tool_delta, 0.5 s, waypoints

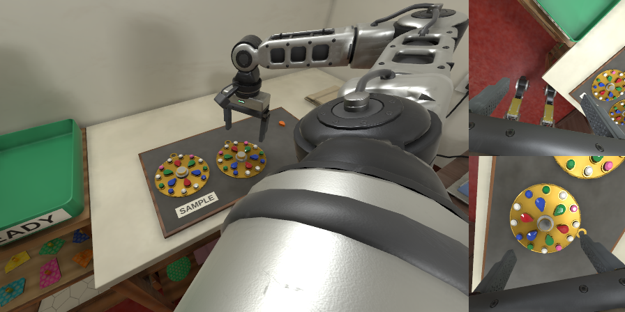R 30 356 457, 0 100 0, -86 0 51, 98. L -359 160 141, 0 100 0, 50 0 87, 110. Base. Head -60 45. Camera 1249, 0 71 71, 100 0 0

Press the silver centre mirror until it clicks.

R481501457500500500512 L500500500 B500500500 E500500
